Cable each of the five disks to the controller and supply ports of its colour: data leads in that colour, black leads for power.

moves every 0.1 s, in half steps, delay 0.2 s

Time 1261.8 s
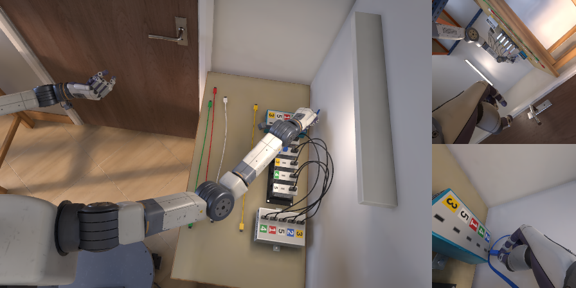C566 R598777394559581501533476591000t516543623i517553624m507545564r490543556l478541552e508743311 L413748423563489577423500563011t515471624i515435626m506457574r490460566l478461559e302720356

R490500508486492497500
R490500506490492495500
R493500505495496498500
R496500501
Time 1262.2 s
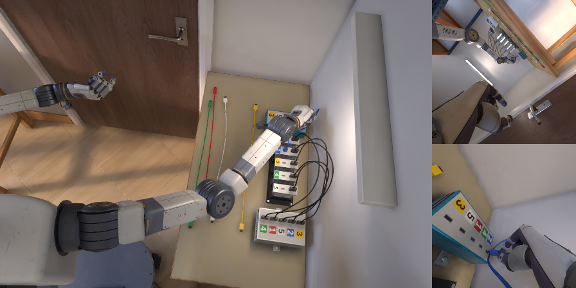C566 R595777396561579496527483595000t516543623i517553624m507545564r490543556l478541552e508742312 L412748423563489577422500563011t515471624i515435626m506457574r490460566l478461559e302720356

hold
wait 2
R499502503495500498500
R500504504489500494500
R500504506486502492500
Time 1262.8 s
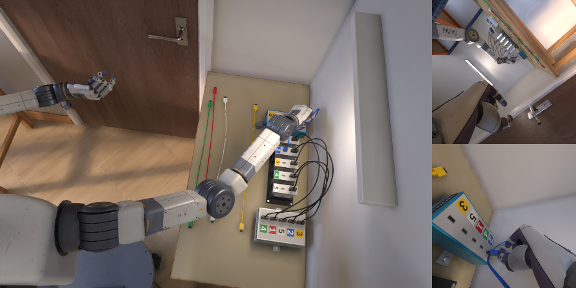C566 R595777396561579496527484595000t516543623i517553624m507545564r490543556l478541552e508742312 L413748423563489577423500563011t515471624i515435626m506457574r490460566l478461559e302720356

R502502506486504492500
R504502505484504493500
R508500503483506496500
R509500501484508498500
